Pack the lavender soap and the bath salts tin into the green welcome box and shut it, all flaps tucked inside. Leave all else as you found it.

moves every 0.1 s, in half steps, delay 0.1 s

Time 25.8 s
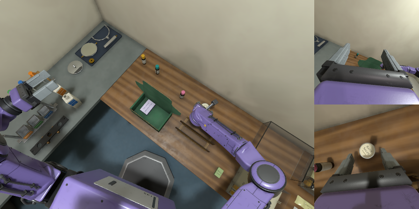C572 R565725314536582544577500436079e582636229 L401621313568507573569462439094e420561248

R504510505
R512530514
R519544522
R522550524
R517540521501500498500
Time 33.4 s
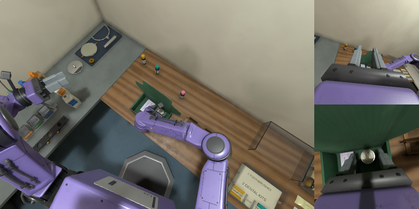C572 R498716307533582547582501442066e551633251 L411633320581519555558467425032e421567261

R549456439500456500500 L562570537501542526500e529550567
R556474440500454500500 L560570536501542526500e533552563
R555482444500452500500 L559570538502544524500e535556560
R553484450502452501500 L556570538502544524500
R554484456502452501500 L555570537505542524500
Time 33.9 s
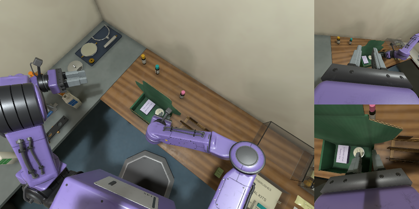C572 R507708296517582555595501469032e571625240 L423647327590534529538476411032e427577274

R554482463502452501500 L555570537505542524500
R554482469502452501500 L555568537507542523500e538564542
R552482475503450500500 L553568536507542523500e540568540
R550482481503450500500 L553568536509542522500e539568535
R547482488503452500500 L552568535509542522500e536570532
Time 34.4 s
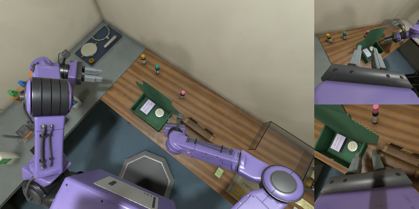C572 R518704289497581559600502502032e588622221 L433661335588548503513483402032e434590283

R542482494502452501500 L551566532511544521500
R536482500502452501500 L550566530513544520500
R532482504502452501500 L551566529514544518500
R526482509504452501500 L549566528514544518500
R520482513504452501500 L549566525514544518500e524572518
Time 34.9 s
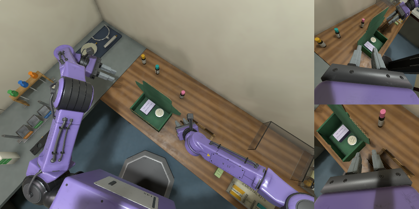C572 R526701289478580556594502535032e594618207 L444674341578560481484491402032e439603288

R517482518504450501500e496464489 L549566525515542517500e523572515
R514482521504450501500e492466501 L549564522516544515500e520572513
R513482523504452501500e495484504 L549564525516544515500e513572513
R512482524506454502500e502508501 L547562524516544515500
R509482522505454504500 L543558523516540512500
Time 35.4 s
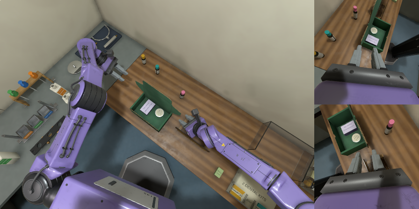C572 R529697292460578547577501564032e593613206 L453687346562571466455497411032e442618291

R507486518505458504500 L537550518514534511500
R504488511503470502500 L526534512511522506500
hold
R499496502
hold
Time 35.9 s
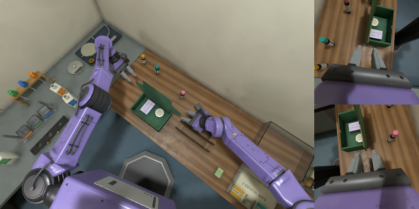C572 R531695295449577539561500579032e594618206 L459695349551577461440500420032e442625292

L500500500500500500500
hold
hold
hold
R488518506 L510516490
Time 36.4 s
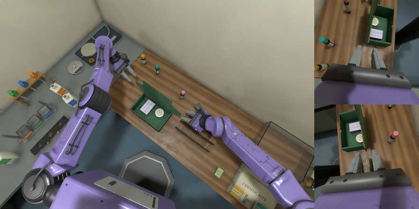C572 R530695295449577539561500579032e594618206 L459695349551577461439500420032e442625292

R476534515 L522534481
R465554526 L536552472
R461562531 L542562469
R463558529e483516545 L540558470e533530483
R469546521e479520547 L531546476
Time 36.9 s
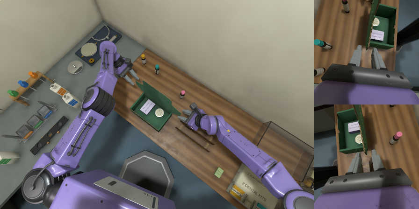C572 R526702298449577539561500579032e592620213 L464702346551577461439500420032e445628290

R480528513e487508527 L519526485
hold
hold
hold
L500500500
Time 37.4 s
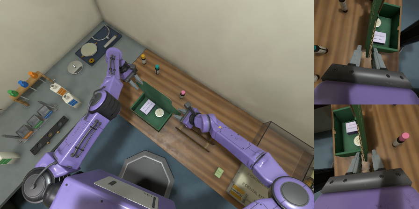C572 R522708301449577539561500579032e589623219 L468708343551577461439500420032e449631288

R500500500500500500475 L500500500500500500475
hold
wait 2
L500500500
Le488488506
Le477472513
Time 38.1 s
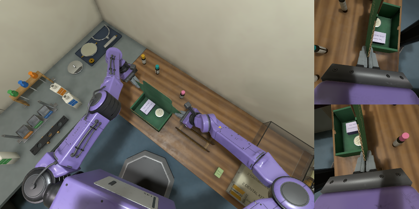C572 R522708301449577539561500579007e589623219 L468708343551577461439500421007e449631288

Le464456520
Le453450525
L500500500e451454521
Le447462523
Le440466522
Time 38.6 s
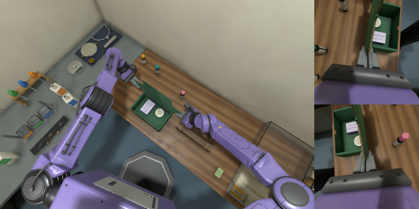C572 R522708301449577539561500579007e589623219 L468708343551577461439500420007e443624291

Le437474523
Le433480522
Le429486521
Le427492520
Le425500518
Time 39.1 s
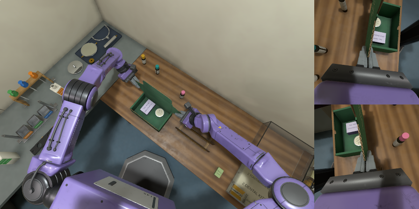C572 R522708301449577539561500579007e589623219 L468708343551577461439500420007e428618296

R500500500500502500500 L500500500498498499500e432504513
R498500499500510500500 L498500499500490497500e444492507
R495500496500518500500 L496500495500482497500
R494500495500524500500 L495500494501476498500
R493500492498526499500e471436525 L494500491500474500500
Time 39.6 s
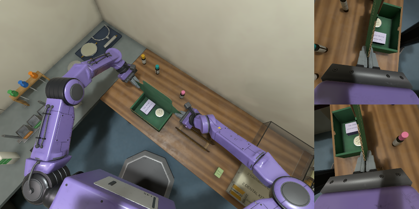C572 R522708301451576542565500576007e588618220 L468708342553577464444500417007e418615297

R493500492498528499500e469444524 L496500492500472500500
R489500489497530500500e496494502 L494500491498468499500
R487500490499536502500e524544478 L494500488500462500500
R486500492500542500500e537576468 L495500486500458500500
R488500496503550500500e527580478 L498500483500454500500
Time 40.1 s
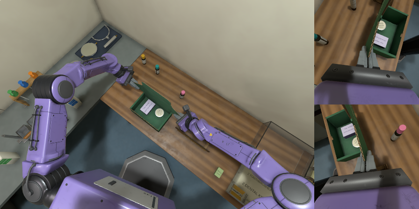C572 R520708299461577550579501561007e588618220 L466708341560576476463500407007e414607295

R487498497503552500500e514566491 L499500482500450500500
R484498498502554501497 L497500480500448500500
R483498499502554501500 L499500479500448500500
R481498498500554500500 L500500480500448500500
R481498498501554498500 L501498478500448500500
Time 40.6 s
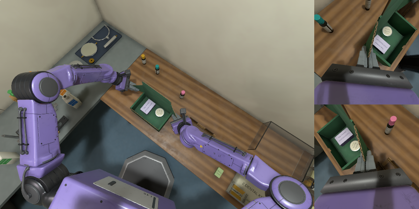C572 R518708298478577560594500533006e589627220 L466708338564576496494500400007e409600293

R480498500500554500500 L503498480498448499500
R480500500500552500500 L505500481498448499500
R479500501500552500500 L507500480498450499500
R480500503500552500500 L511502479498450499500e362580490
R479500504500552500500 L510502477498450499500
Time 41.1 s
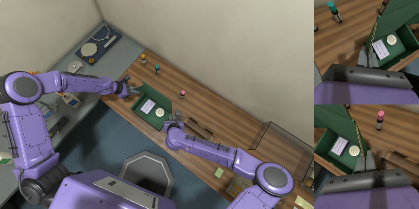C572 R514708297504577564600500494006e580631232 L467708334561577521533500406007e391600290

R479498504502552501500 L507500480500450500500
R480498507503552500500 L503500487501448498500
R480500507504552498500 L504500491502448497500
R481502505507550498500 L509502489506448492500
R480506503512548494500 L508504486511452489500
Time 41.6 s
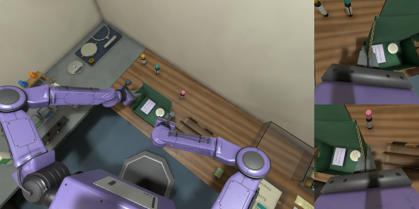C572 R510708298527576559591500459006e567632243 L468708330549577541564500423007e373621288

R480508500520544490500 L505508484519456482500
R480512497528538483500 L502512484524462475500
R479516494534530478500 L501516483529470469500
R482520491537520475500 L497518485533480467500
R486522489539510472500 L495522486536490467500
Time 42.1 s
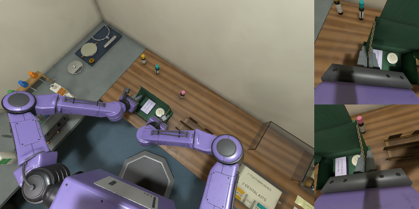C572 R507710298550562560576501436006e548633252 L469710327544563564582500443007e372634288

R491522488537500471500 L493522487539500469500
R495522486534490468500 L492522491539510475500
R499516489526486472500 L490518493533514483500
L494512495521512489500
R501504496
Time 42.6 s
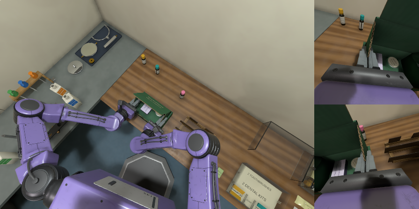C572 R505714296558538572578502437006e533634255 L467714325554538575582498442007e370643285

hold
hold
hold
L500502497502500501520
hold
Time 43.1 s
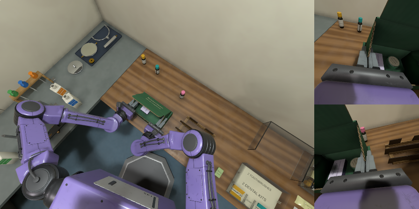C572 R505715296557534575579501439006e531635255 L467714325557533575580499440007e370644284

hold
R500500500501500498500 L502498501500500500500
L498498499
L487490485
L471482463
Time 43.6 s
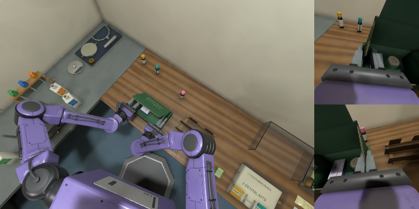C572 R505715296557534575579501439006e531635255 L467714325557533575580499440027e370644284

L451472440
L438466430499502502500
L430468466495512506500
L431474515491526511500
L447476555488536516500
